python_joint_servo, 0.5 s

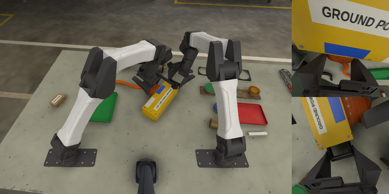R joints 11 51 62 84 70 51, 419 -141 26, -34 28 -90, 68 73 -3, 65. L joints 45 48 58 76 105 99, 393 -27 23, 16 21 -96, -81 59 -1, 70. Camera -88 0 635, 58 0 -82, 1 -100 0
right.servo_j([0.187, 0.893, 1.076, 1.474, 1.226, 0.896])
right.gripper.move(0.065)
left.servo_j([0.781, 0.832, 1.016, 1.324, 1.836, 1.725])
left.gripper.move(0.070)

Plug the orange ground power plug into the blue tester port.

right.servo_j([0.179, 0.894, 1.077, 1.471, 1.225, 0.938])
right.gripper.move(0.054)
left.servo_j([0.784, 0.830, 1.020, 1.331, 1.832, 1.771])
left.gripper.move(0.059)
